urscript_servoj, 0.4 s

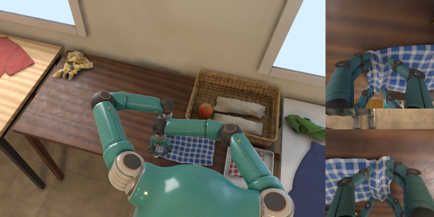R joints 95 -5 -88 68 82 -75 2, 329 204 788, 0 0 -100, -4 100 0, 25, tips 0 -22 145, 12 20 147, -12 20 147. L joints 83 60 -90 104 -99 65 -25, 439 205 788, 0 0 -100, 1 -100 0, 36, tips 0 27 145, 12 -26 146, -12 -26 146. Torso joints 468. Base. Camera -289 40 2050, 56 14 -81, 26 -96 2
servoj([1.6665, -0.0908, -1.5355, 1.1855, 1.4301, -1.3102, 0.0280]) # right
rq_move(205) # right
set_thumb([0.000, -0.022, 0.145]) # right
set_index([0.012, 0.020, 0.147]) # right
set_middle([-0.012, 0.020, 0.147]) # right
servoj([1.4444, 1.0489, -1.5737, 1.8213, -1.7308, 1.1424, -0.4409]) # left
rq_move(183) # left
set_thumb([0.000, 0.027, 0.145]) # left
set_index([0.012, -0.026, 0.146]) # left
set_middle([-0.012, -0.026, 0.146]) # left
set_torso([0.468])
set_base([0.000, 0.000, 0.0000])

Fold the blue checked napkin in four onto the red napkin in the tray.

servoj([1.7226, -0.0254, -1.5064, 1.2775, 1.4731, -1.3404, -0.0094]) # right
rq_move(218) # right
set_thumb([0.000, -0.018, 0.145]) # right
set_index([0.012, 0.017, 0.147]) # right
set_middle([-0.012, 0.017, 0.147]) # right
servoj([1.4942, 1.0840, -1.5442, 1.8695, -1.6797, 1.1960, -0.4338]) # left
rq_move(182) # left
set_thumb([0.000, 0.027, 0.146]) # left
set_index([0.012, -0.026, 0.147]) # left
set_middle([-0.012, -0.026, 0.147]) # left
set_base([0.000, 0.000, -0.0001])
